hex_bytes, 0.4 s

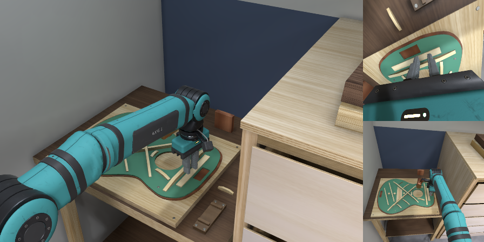R 16 775 903, -1 100 0, -71 0 -70, 21. Camera 822, -1 56 83, 100 2 0

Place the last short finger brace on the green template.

B6264A8A98137F362FCF8
